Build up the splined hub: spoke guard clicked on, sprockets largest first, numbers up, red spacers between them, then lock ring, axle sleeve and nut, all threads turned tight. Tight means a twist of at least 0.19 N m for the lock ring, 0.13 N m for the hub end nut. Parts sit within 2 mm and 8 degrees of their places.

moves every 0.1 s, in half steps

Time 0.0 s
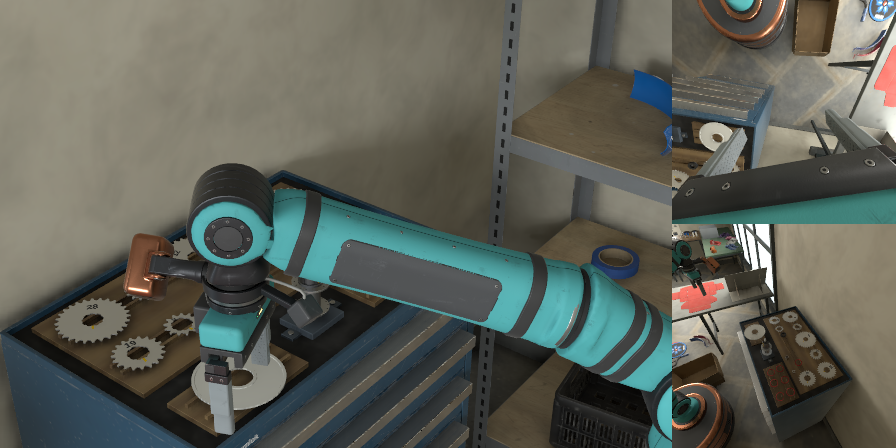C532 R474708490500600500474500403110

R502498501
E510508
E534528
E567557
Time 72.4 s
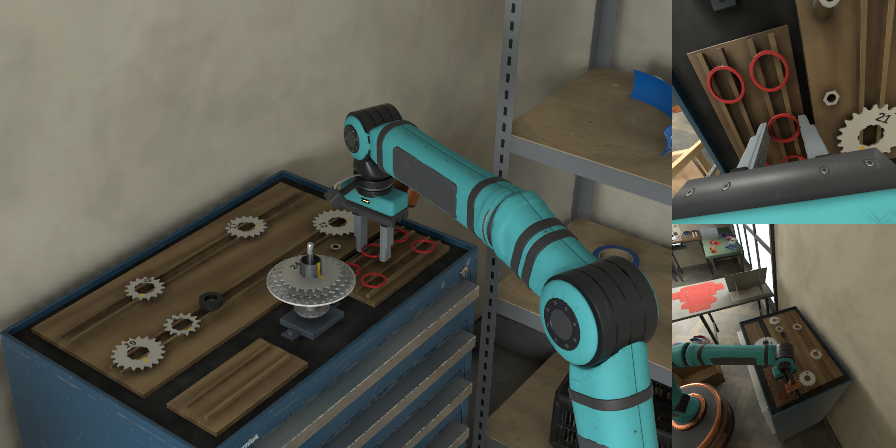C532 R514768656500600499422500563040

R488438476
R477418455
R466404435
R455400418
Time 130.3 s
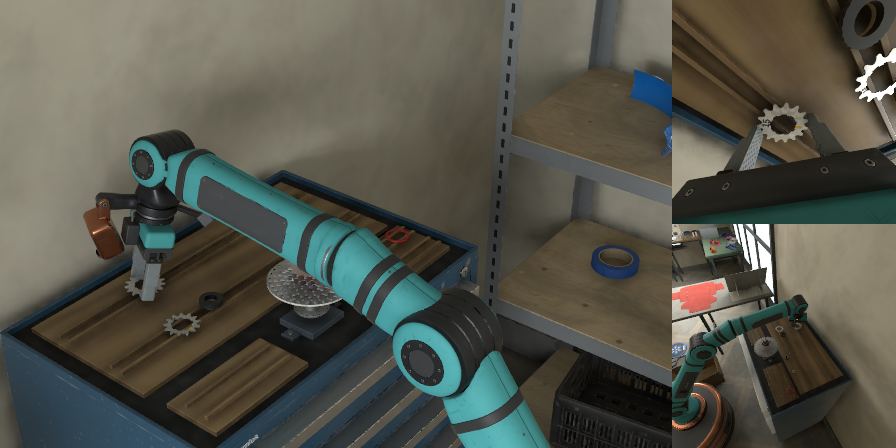C532 R419766629478597491538500407063

R546424486500482500500
R574414479500474500500
R594412472500468500500
R609416470500464500500
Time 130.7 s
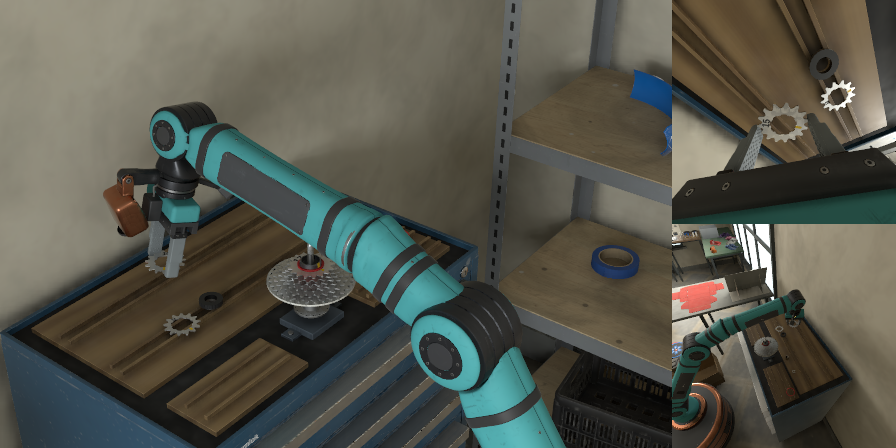C532 R430753626479597488551500414063

R616422469500464500500
R620428467500464500500
R624434468500464500500
R625440464500462497500
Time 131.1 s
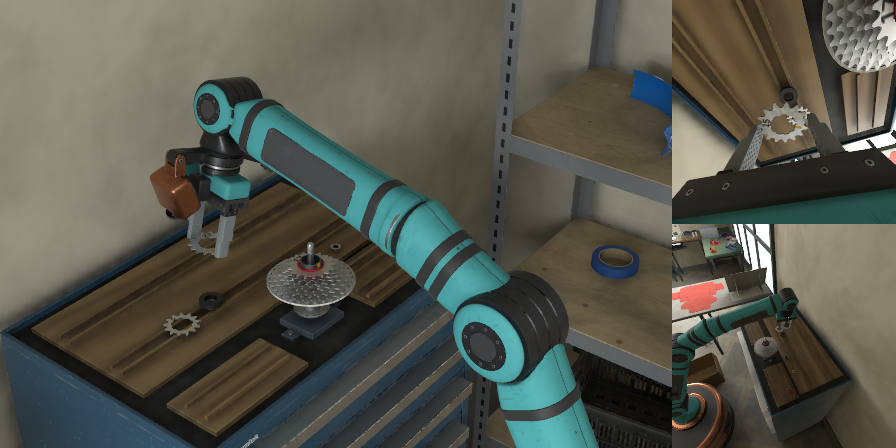C532 R450741621481597484568501427063

R627446465500462497500
R630452465499462499500
R631460465500464500500
R629470465500464500500
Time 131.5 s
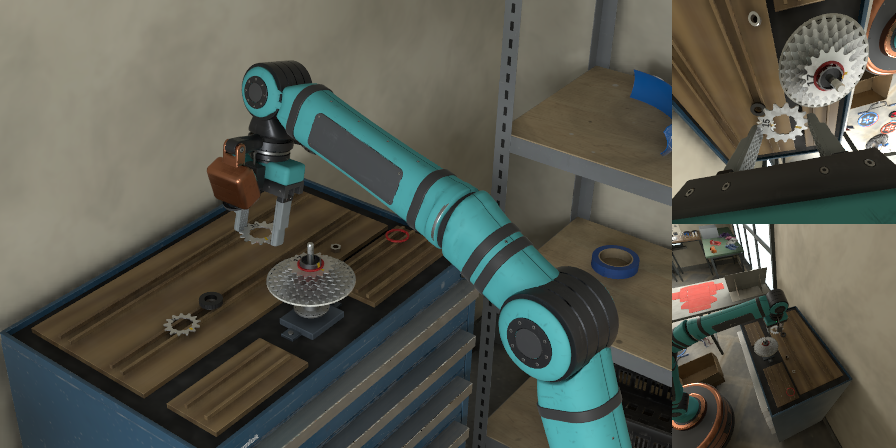C532 R469735616485597480581501441063

R617484467500464497500
R600502473501462497500
R572522481499462498500
R546542488499462498500
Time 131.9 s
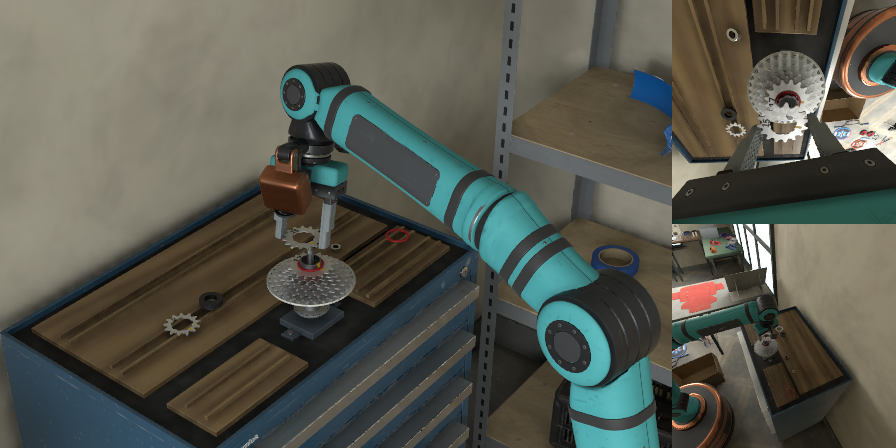C532 R487735612490597478593500462063

R523546492500466500500
R509540495500472500500
R505524496500480500500
R503512497
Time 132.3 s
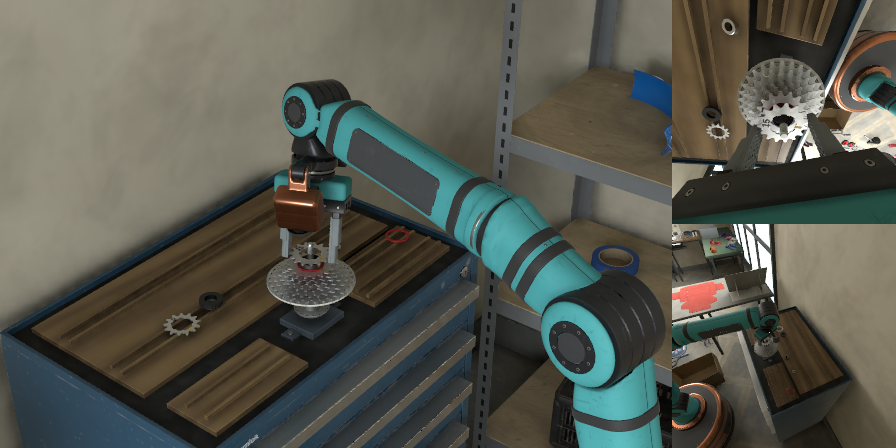C532 R488742611494597476597500477063

hold
hold
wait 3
R502500498
R502504498
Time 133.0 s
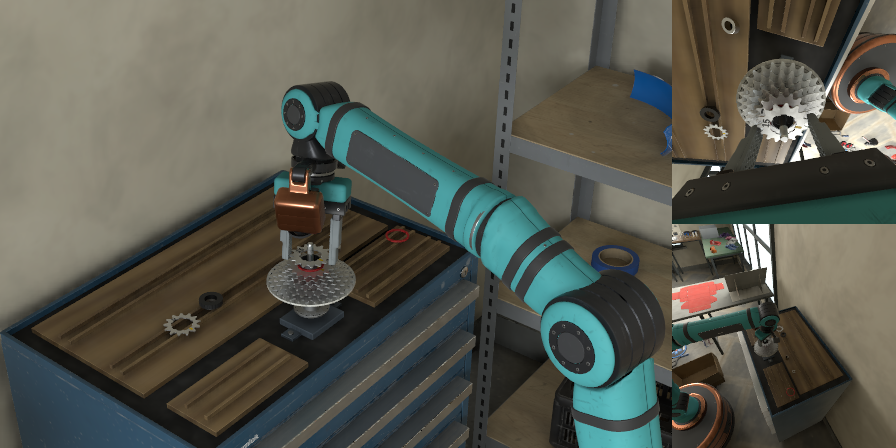C532 R488743611494597476598500478063

R502508498
R502508498
R502506498
R501504496
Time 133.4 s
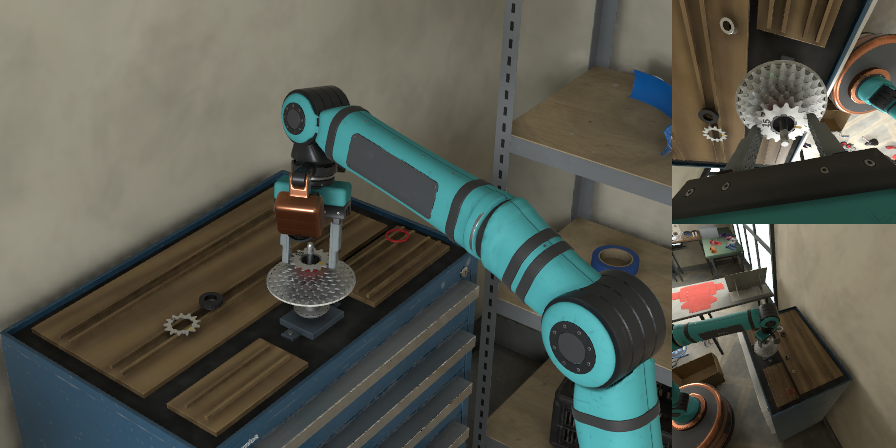C532 R488744611494597476598500478063

hold
hold
hold
R503496497502500500510
R503496497502500500508
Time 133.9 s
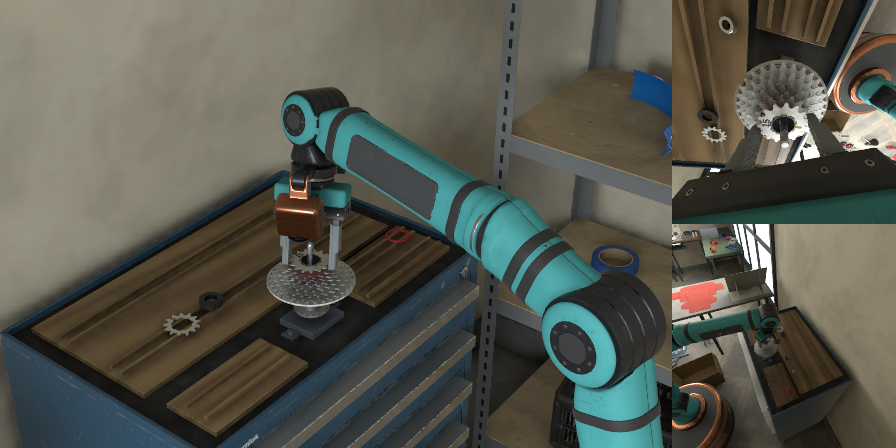C532 R488745611494597476598500478063

hold
R502498498
hold
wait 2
R502486500
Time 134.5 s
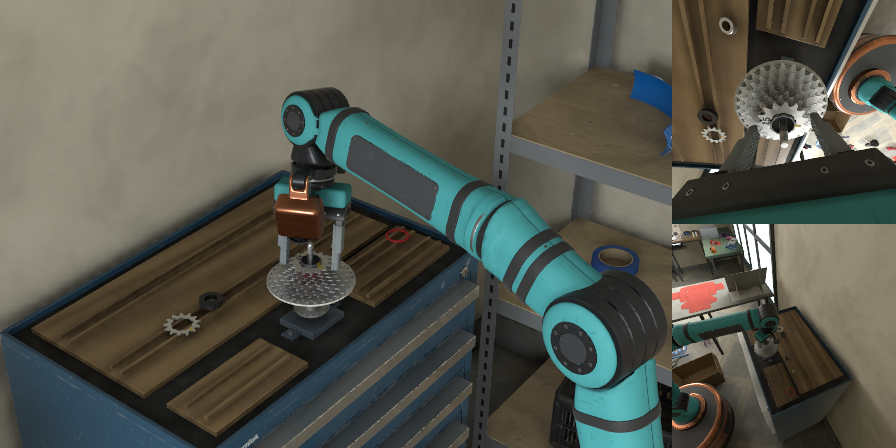C532 R489745611495597477598500478071

R507478505
R518476525502504500500
R533484548504508499500
R551496577506514499500
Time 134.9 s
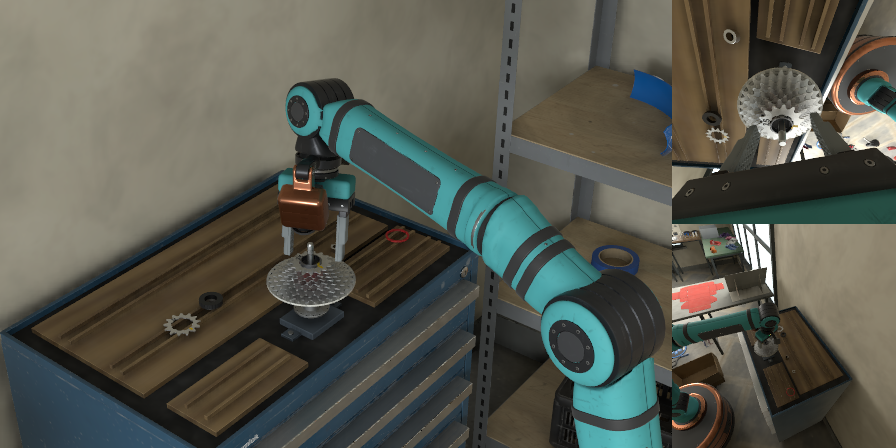C532 R490742613495597477597500477071

R563508596510518498477
R573518609512522497500
R575524613512522497500
R578530615511522496500
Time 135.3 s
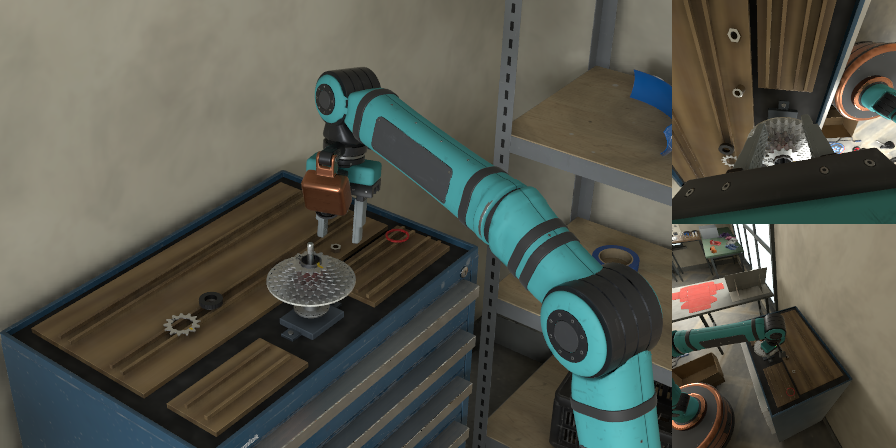C532 R500744629494598482594500467048

R577534616513522495500
R575538616512522493500
R574540614513522494500
R572544608513522494500
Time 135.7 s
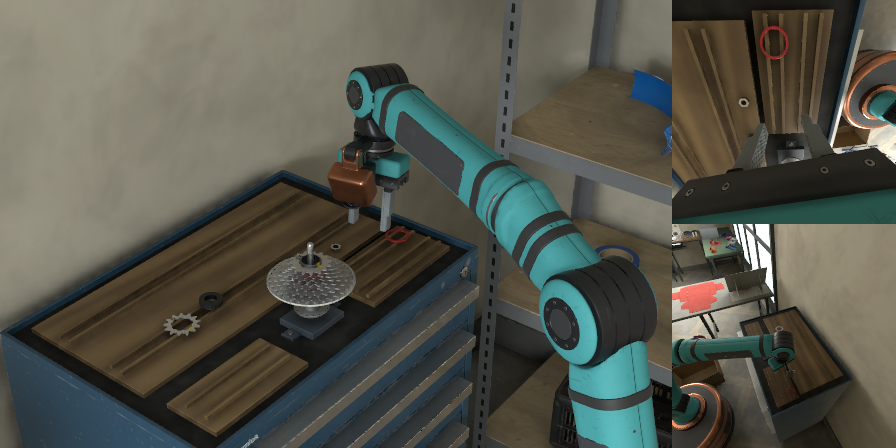C532 R514751651495599490589500454048

R568546600512522494500
R556544583512522493500
R545542566512522493500
R529536541510520493500
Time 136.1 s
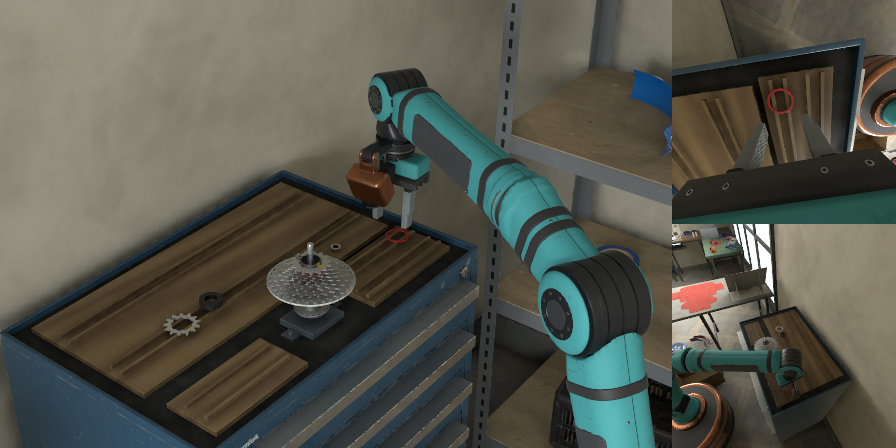C532 R523758665497600496583500444048

R516526520508516494500
R508516507
hold
hold
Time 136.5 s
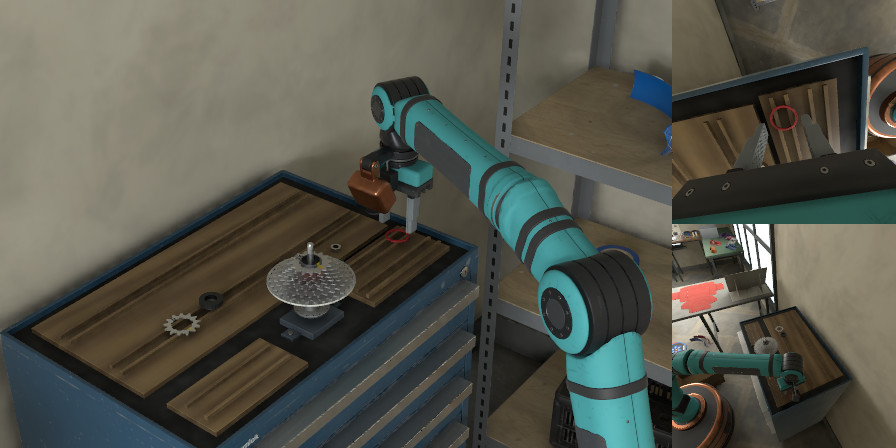C532 R525763670500600500578500437048

hold
hold
R500506497
R500516497500498500500
R502526499
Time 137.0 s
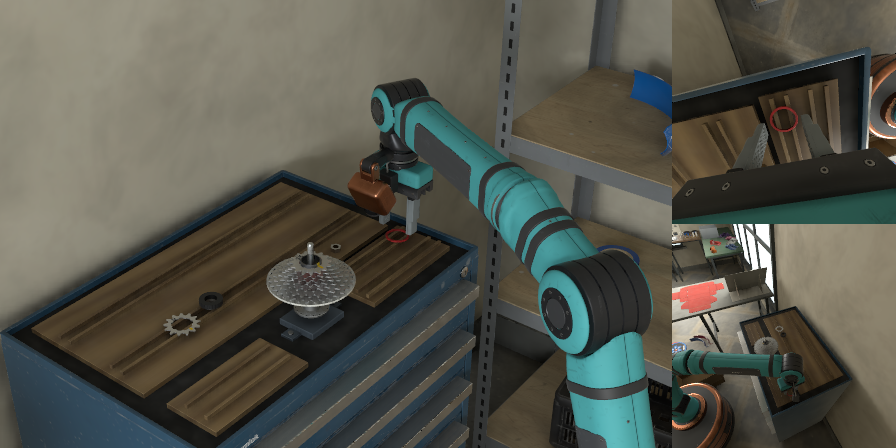C532 R525763670500600500578500437048

R503530497
R503524498
R500516497
R500506497
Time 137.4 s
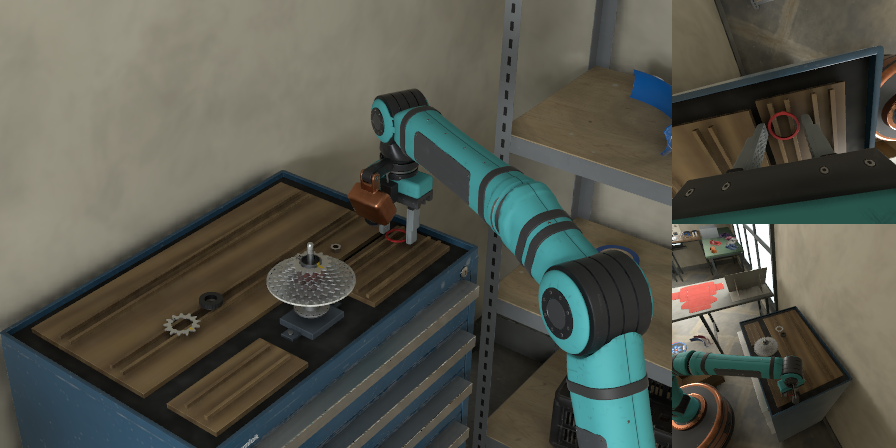C532 R525769670500600500578500438048

hold
hold
R503498498500500500460
R503498498500500500460
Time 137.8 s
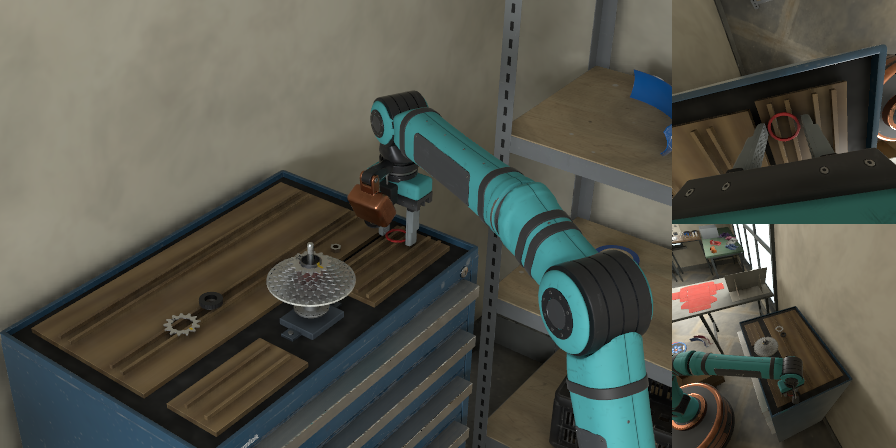C532 R525769670500600500578500438044

R502498499500500500460
R500496497500500500490
R500496497500500500490
R500486497500500500490
R501470494
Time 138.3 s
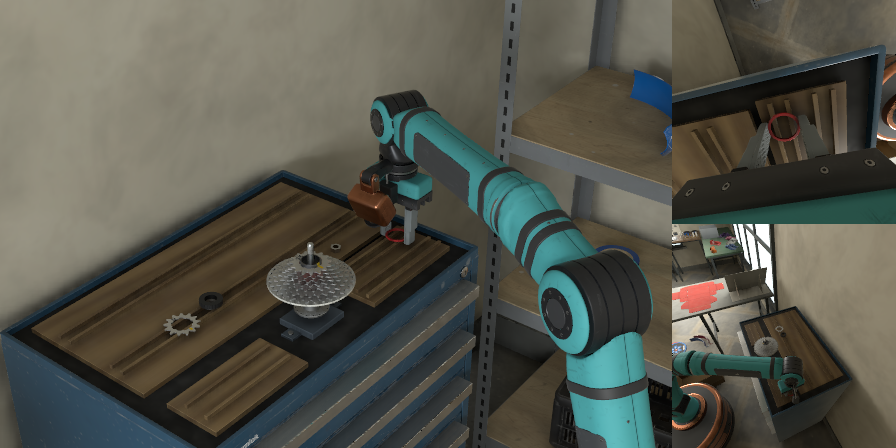C532 R525768670500600500578500438040

R494444487
R486420473
R472402451
R459396428
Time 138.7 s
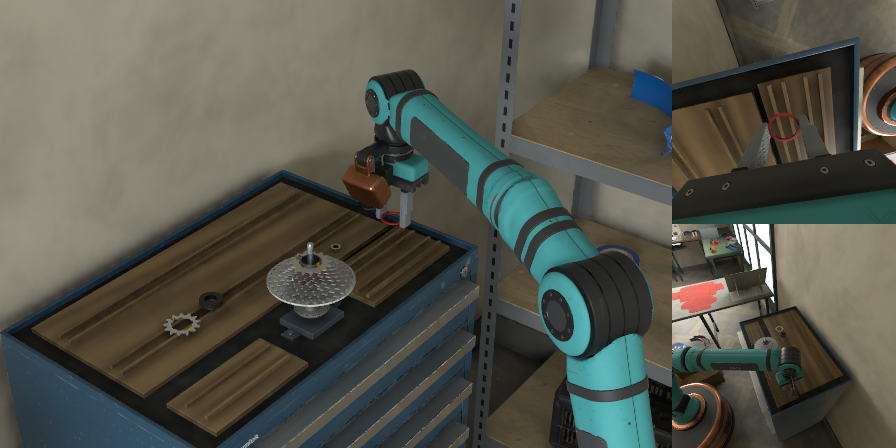C532 R522756665500600500578500438040

R447398410
R439406400
R434418394500500500500
R432426388
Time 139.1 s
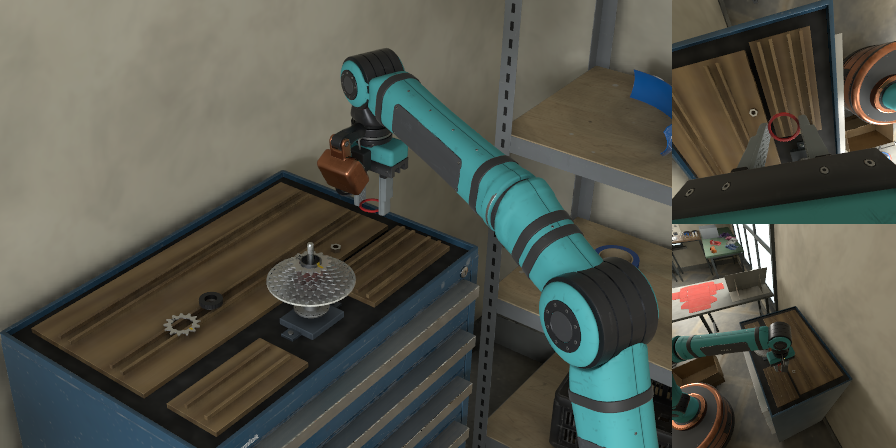C532 R512741649500600500578500438040

R428436383
R427444382
R426458377
R426472377
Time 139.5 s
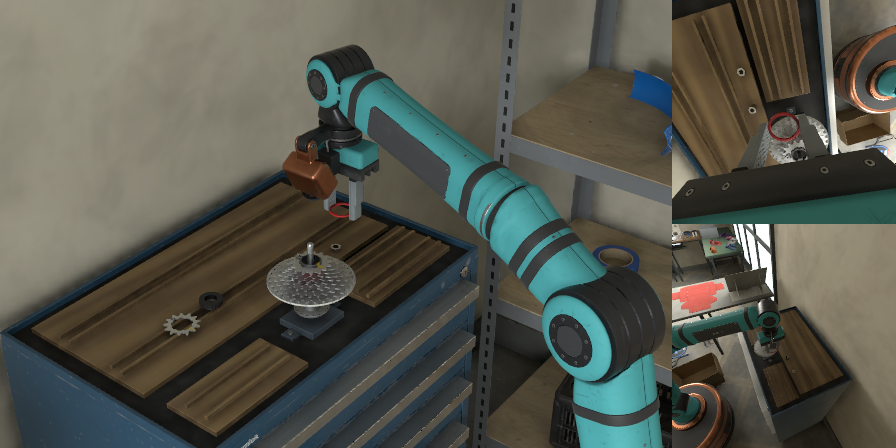C532 R500733630501600500578500438040

R431492384
R439514400
R456540428
R473554453
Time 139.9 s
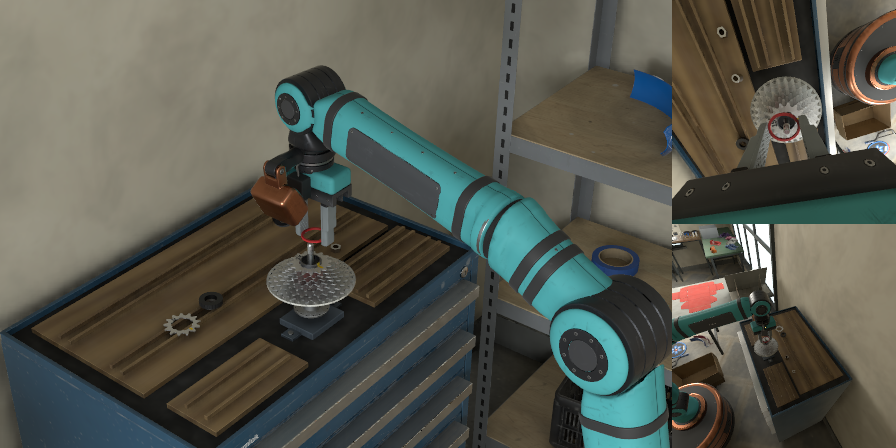C532 R490736614501600500578500438040

R489552476
R496538488
R501520494
R500508497
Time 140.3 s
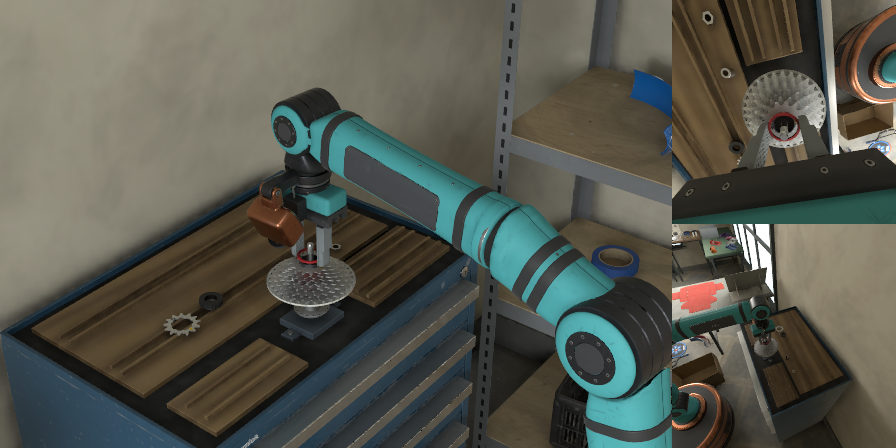C532 R489743613500600500578500438040

hold
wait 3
R503500498
R503502498
hold
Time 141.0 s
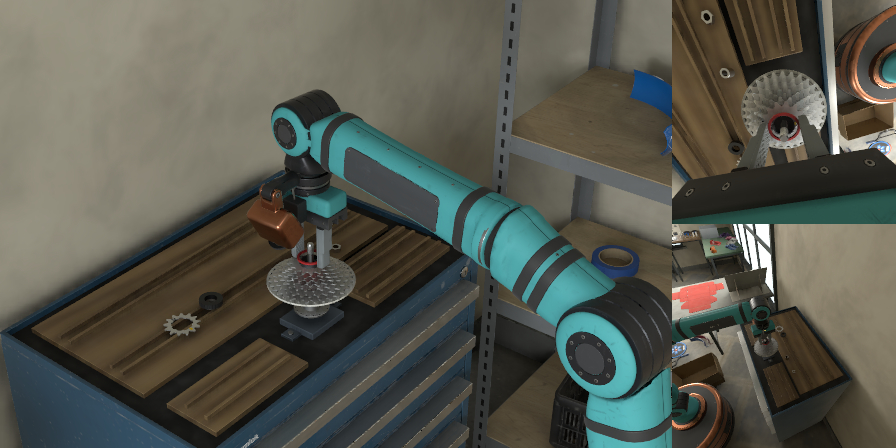C532 R489743613500600500578500438040

R500502497
R500502497
hold
hold
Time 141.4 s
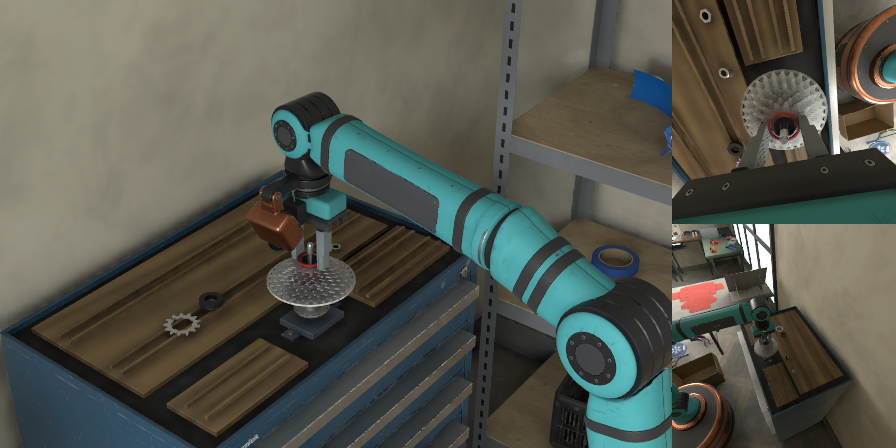C532 R489744613500600500578500438040

hold
hold
R502498499500500500510
R502498499500500500507
hold
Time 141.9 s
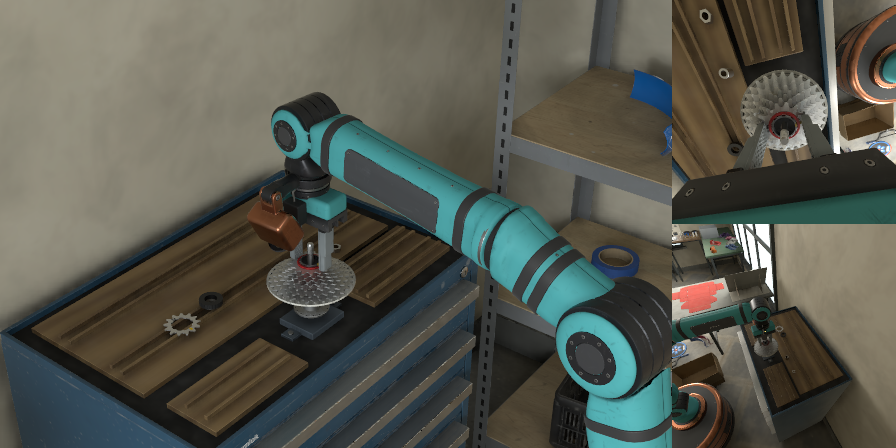C532 R489744613500600500578500438047

hold
hold
hold
R499488496
R495478494
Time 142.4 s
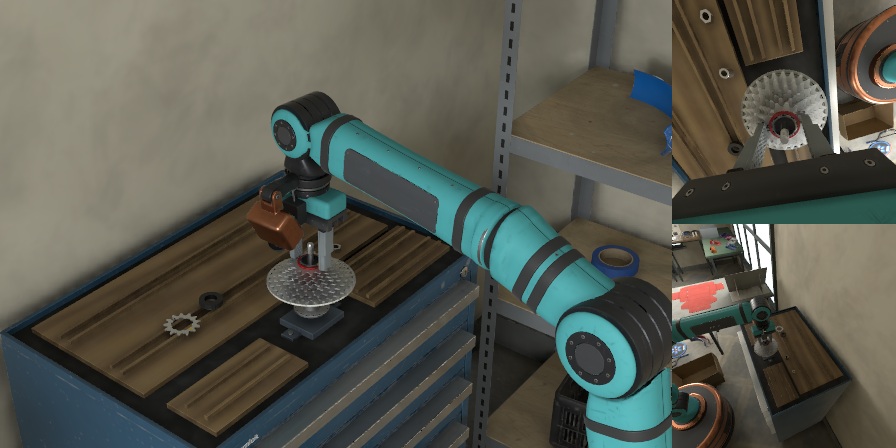C532 R489743613500600500578500438047

R475476491
R451482490
R418496486
R394510482501500502515
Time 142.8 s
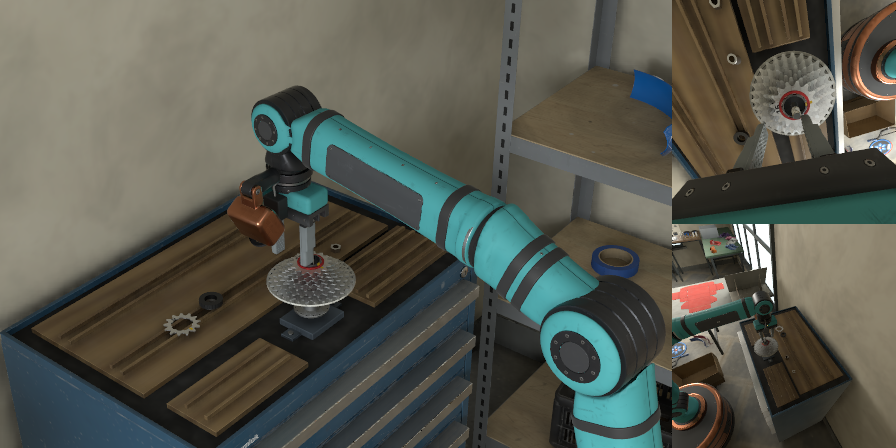C532 R480741611500600500578500438049

R377524477
R373534475
R372540476
R373548478500500500500
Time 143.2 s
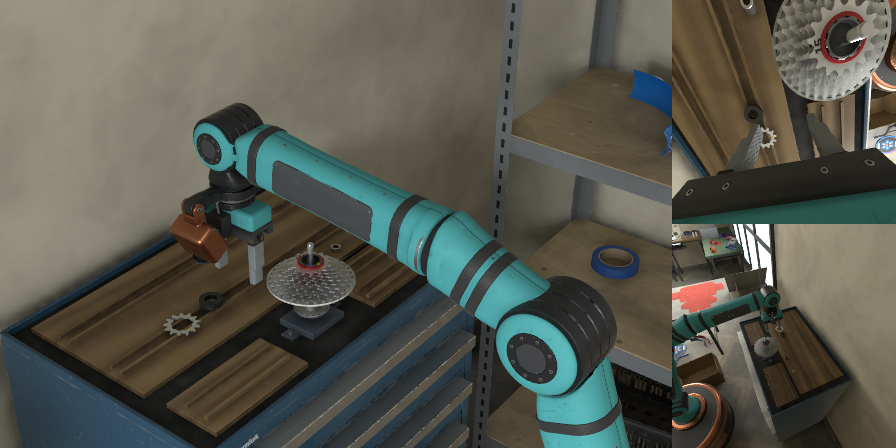C532 R458747608500600500578500438062

R381554479
R393558480
R415558483
R439556487
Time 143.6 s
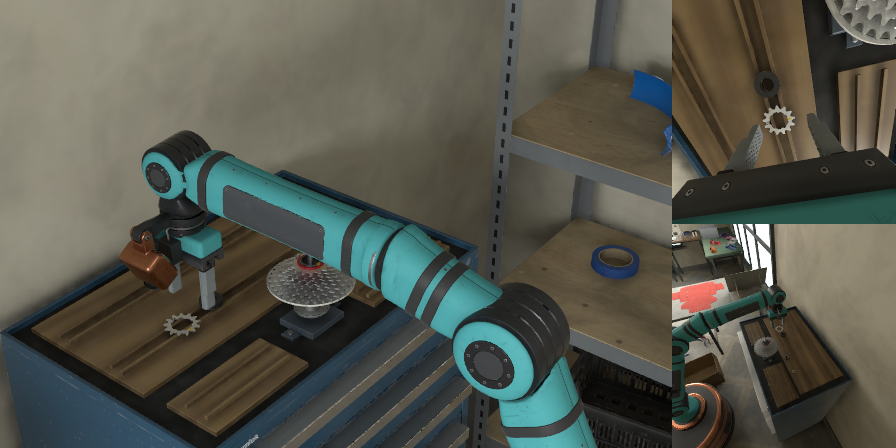C532 R441757605501600500578500438062

R464544490
R483532495
hold
hold
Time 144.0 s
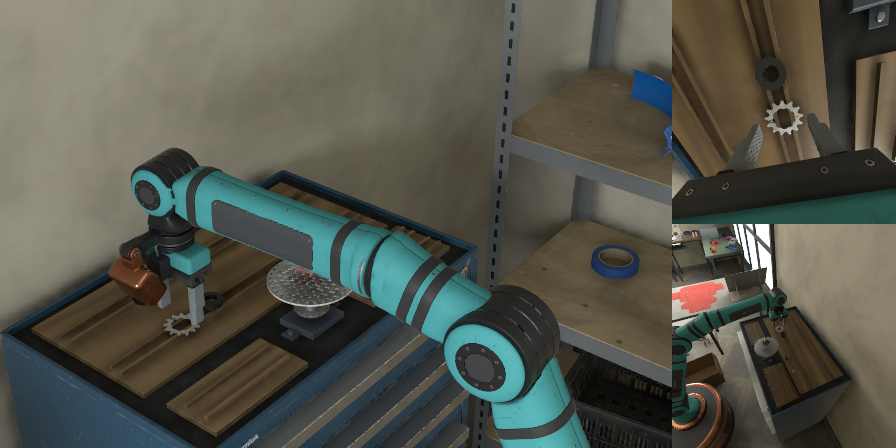C532 R438763605500600500578500438062

R500500497
hold
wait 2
R503506498
R503516498
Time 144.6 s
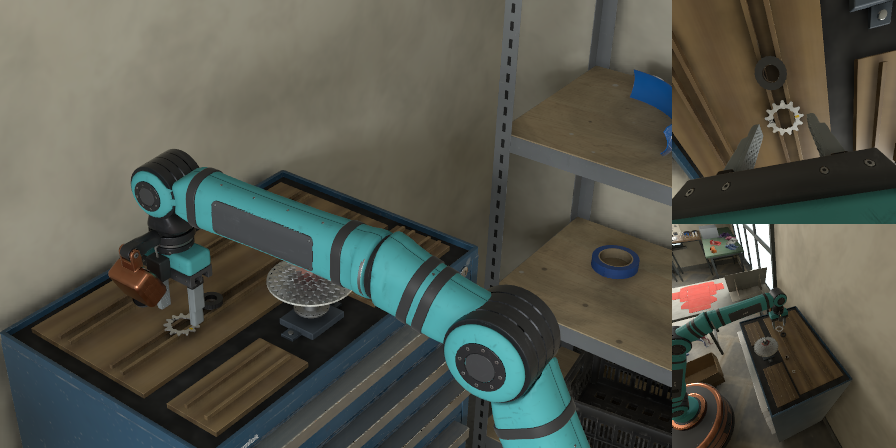C532 R438763605500600500578500438062

R503524498
R502528496
R500524497
R500516497
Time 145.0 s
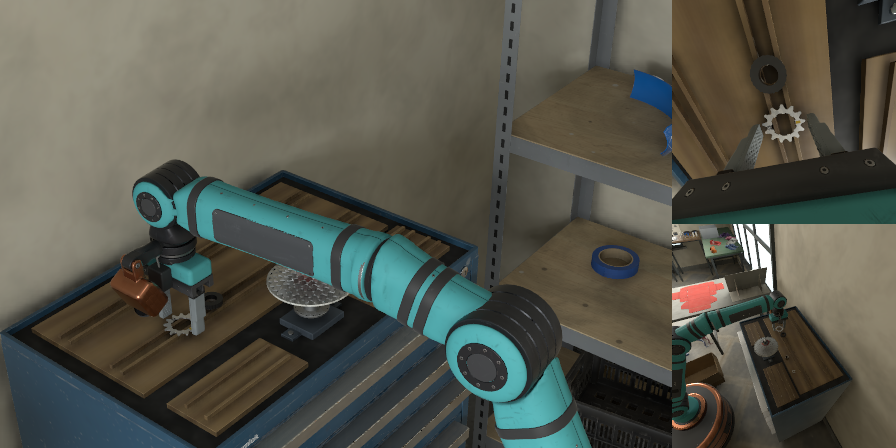C532 R438768605500600500578500438062

hold
hold
hold
R503496498500500500460
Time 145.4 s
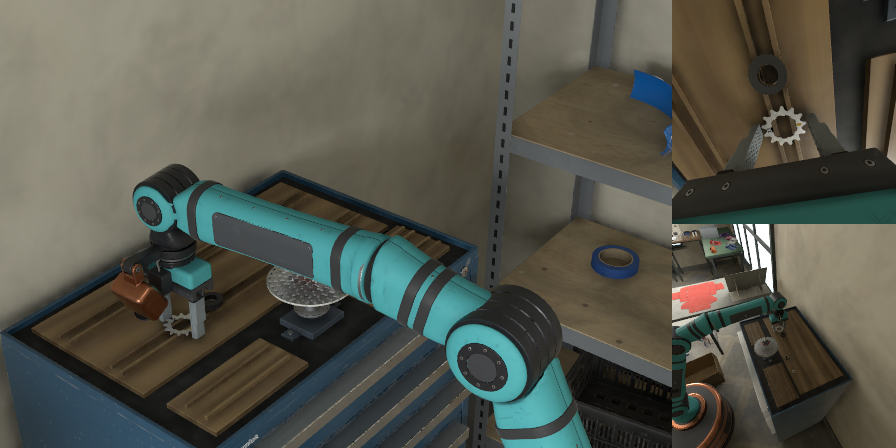C532 R438769605500600500578500438062

R503498498500500500460
R502498499500500500460
R500496497500500500490
R500496497500500500490
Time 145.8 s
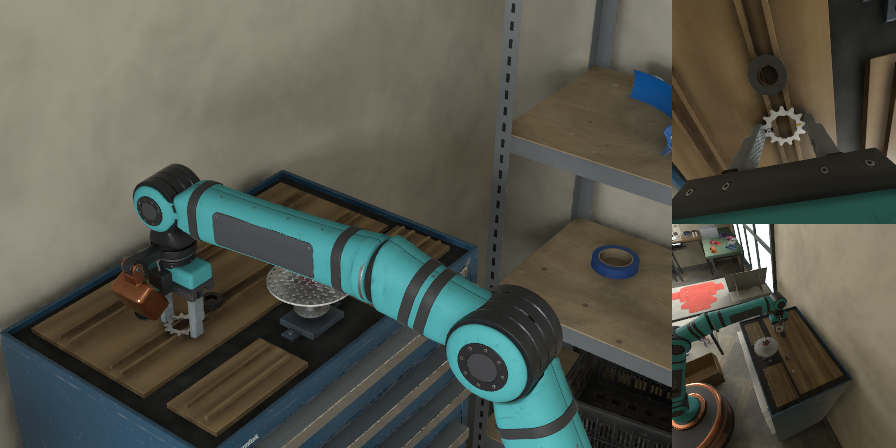C532 R438769605500600500578500438055

R500486497500500500490
R504470499
R513442500
R527418502
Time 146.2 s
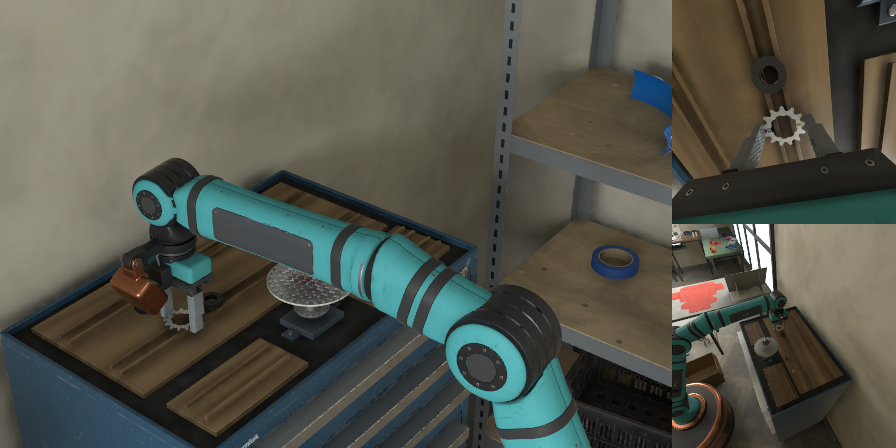C532 R438766605500600500578500438055

R549396504
R572388507
R593388511
R605398514
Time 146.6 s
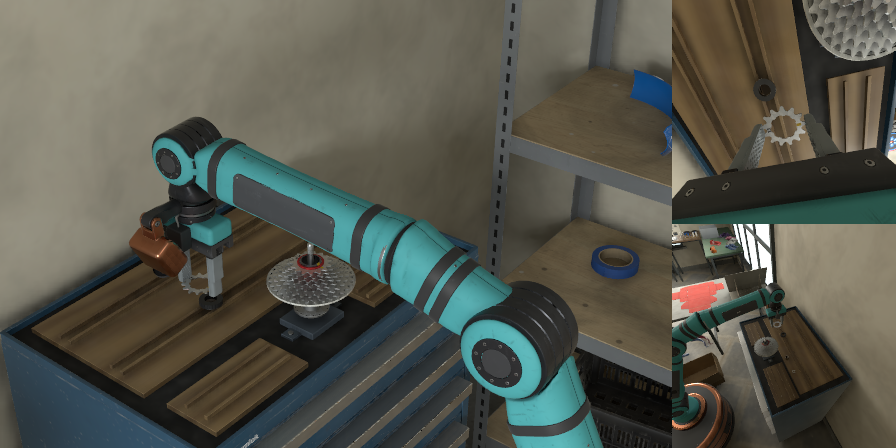C532 R446751606500600500578500438055

R616408515
R625420516
R633436517
R633452517
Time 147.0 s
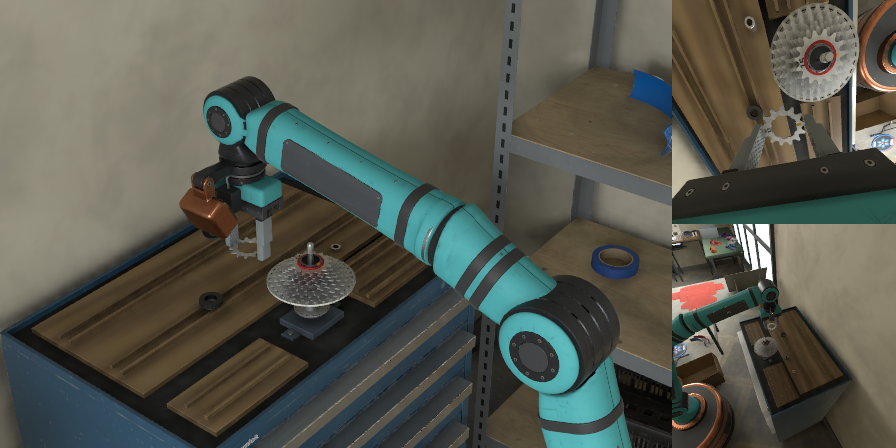C532 R468735609500600500578500438055

R623480517
R605508514
R575536507
R547554504
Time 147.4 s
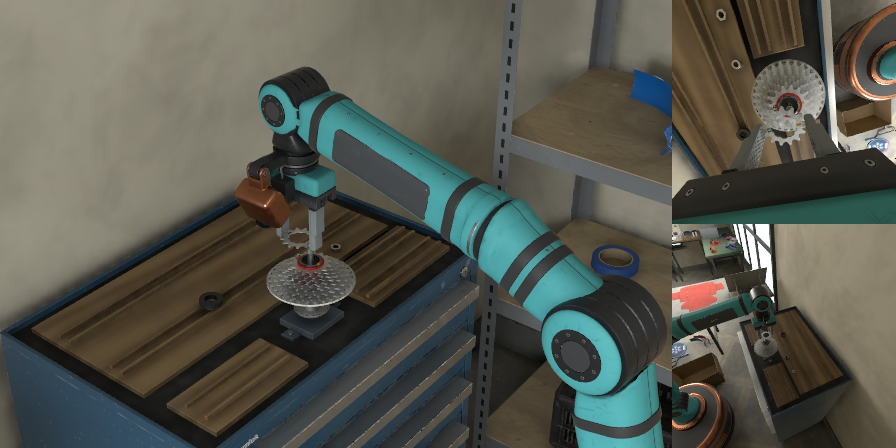C532 R485734612500600500578500438055

R523552500
R510540500
R506520498
hold
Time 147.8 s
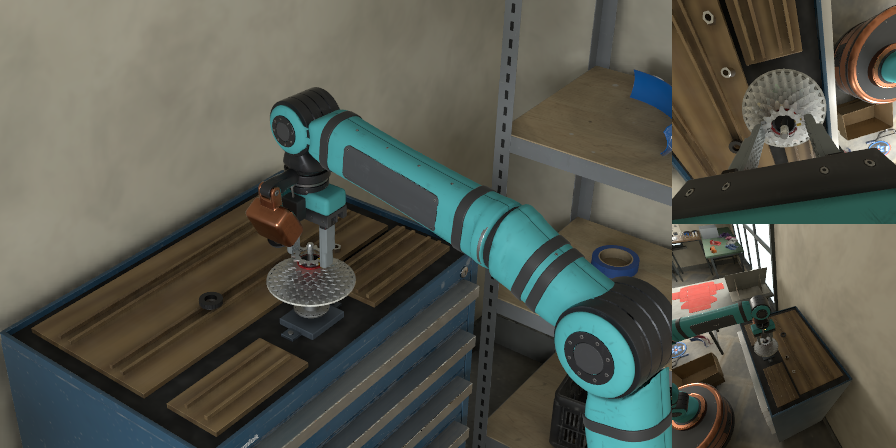C532 R489742613500600500578500438055

hold
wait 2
R500498497
R502500496
R502502496
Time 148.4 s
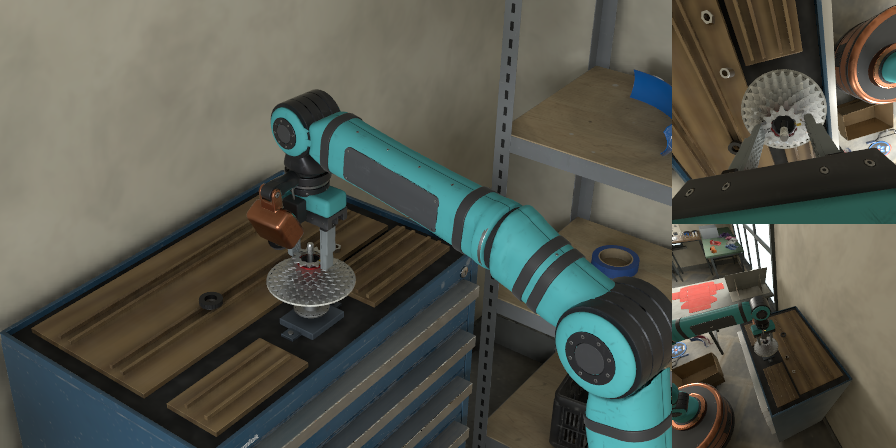C532 R489743612500600500578500438055

R502502496501502502500
R500502497
hold
R500500497500500500500
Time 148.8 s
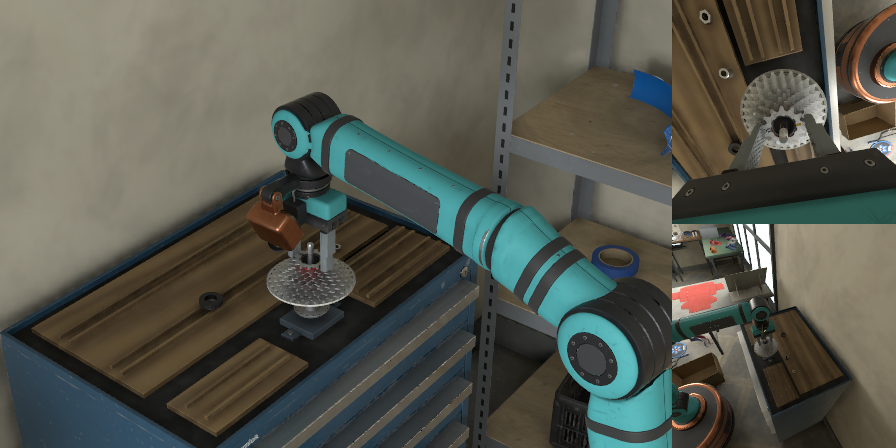C532 R489744612500600500578500437055

hold
hold
hold
R502498499500500500510
R502498499500500500507
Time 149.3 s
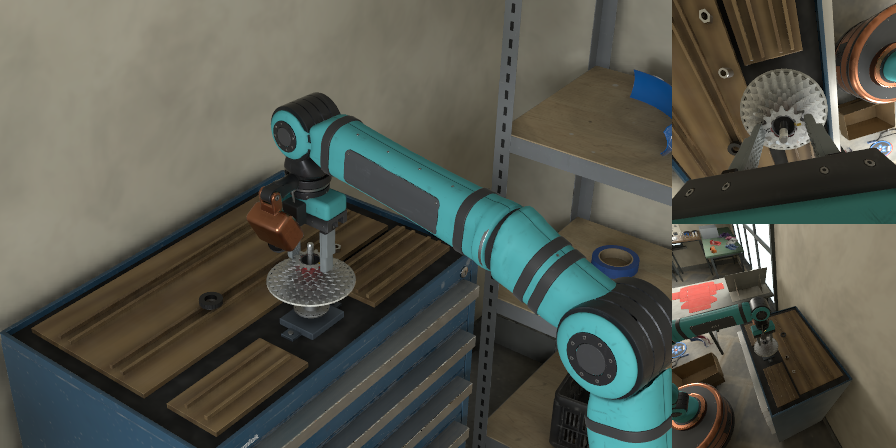C532 R489744612500600500578500437056

hold
hold
hold
hold
R502484496
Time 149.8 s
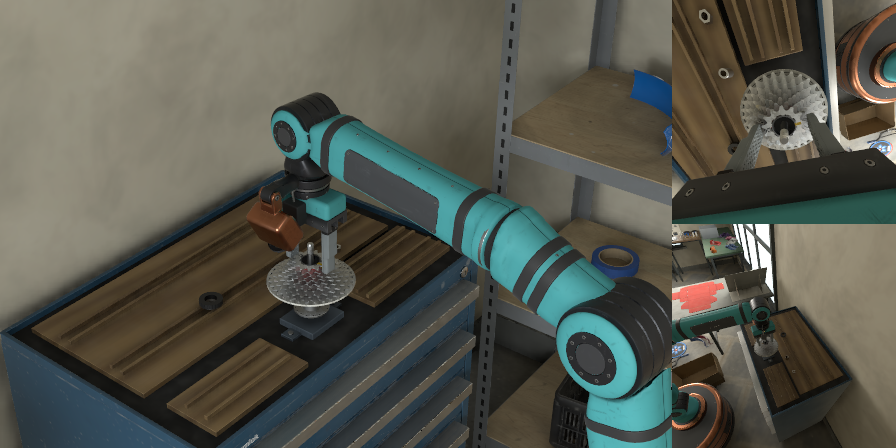C532 R489744612500600500578500437062

R500470497
R493446498500496500500
R482432499500490500500
R458438502500484500500
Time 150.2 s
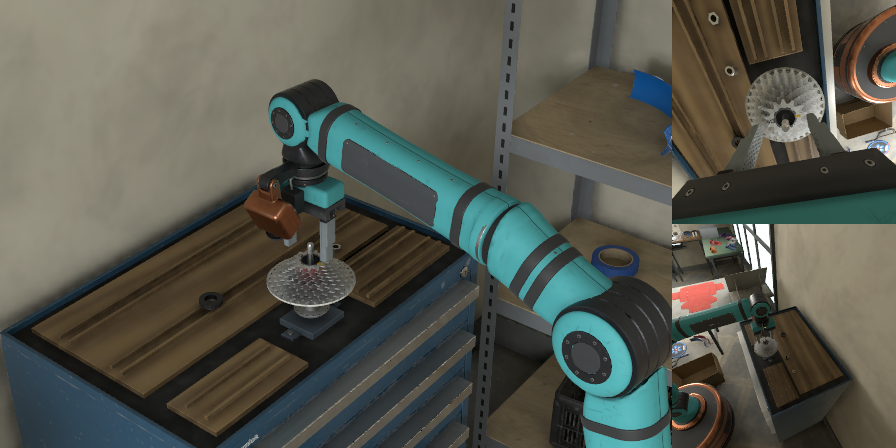C532 R488739612500600500579500438062

R436458506500478500482
R410498509500476500500
R390532512500474500500
R383562513500474500500
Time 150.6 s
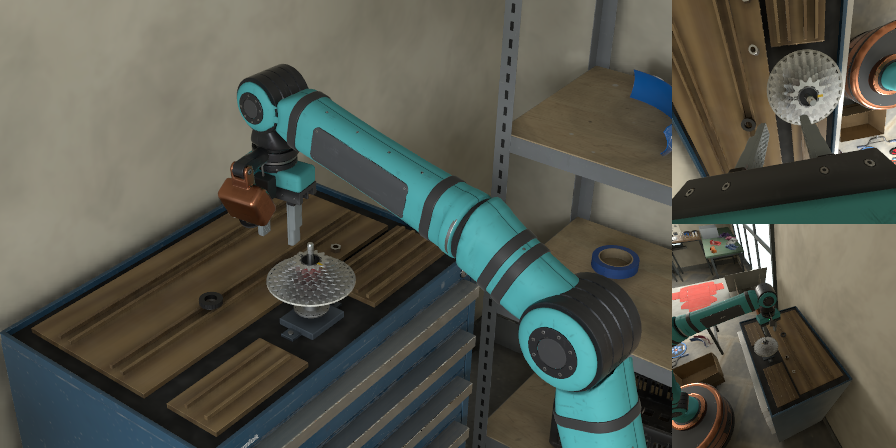C532 R474735614500600500586500450044

R385578514500474500500
R395588511501474502500
R405592510501474502500
R424588507501474502500
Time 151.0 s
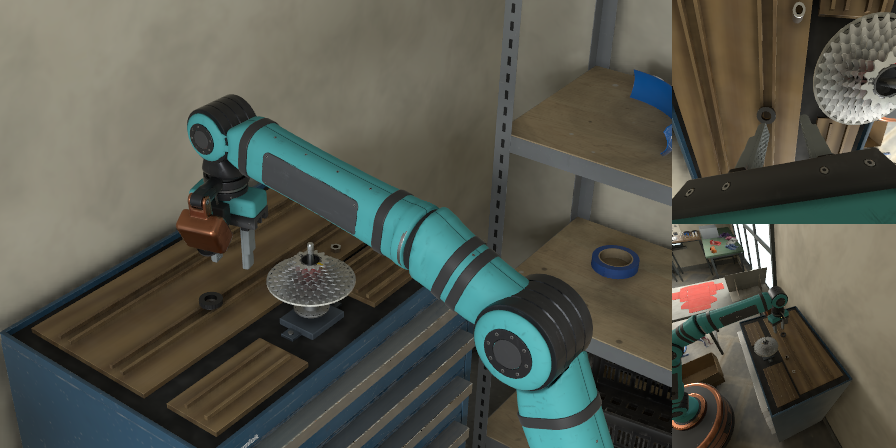C532 R458747617500600500592500462044

R442578506500474500500
R466556501501478502500
R483538499501482502500
R495518497
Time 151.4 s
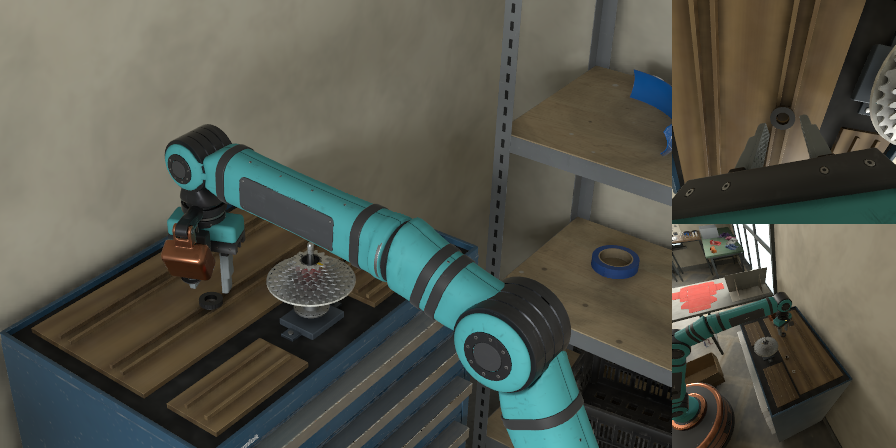C532 R448760618500600500597500476044

hold
R500500498
hold
hold
R502504498
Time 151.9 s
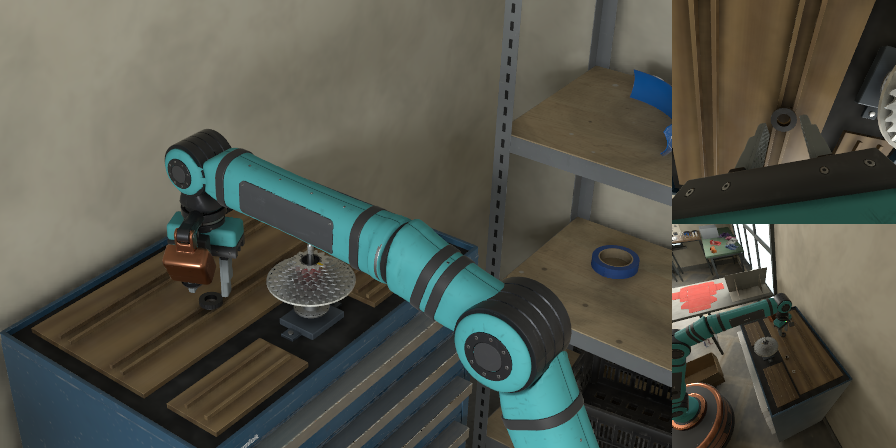C532 R448761618500600500598500478044

R502512498
R502520498
R502522498
R502520498
